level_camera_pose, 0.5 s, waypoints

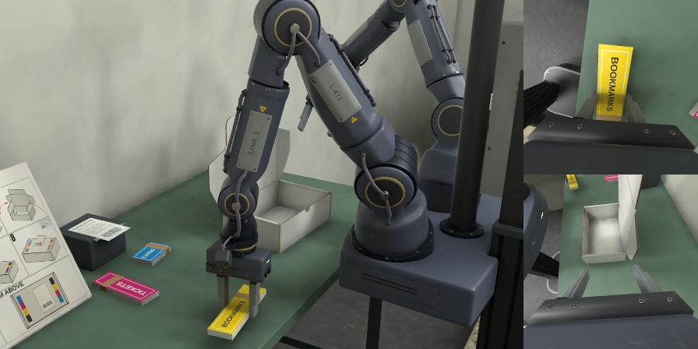R 153 500 1726, -38 74 -56, -83 0 56, 80. L -36 661 1081, 0 100 0, -94 0 35, 47. Base. Camera 1483, 0 34 94, 100 -1 0
R538625681462574444417500556080 L491665520500600500406500535047 B500500500

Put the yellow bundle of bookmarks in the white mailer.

L491655520500600500407500536041
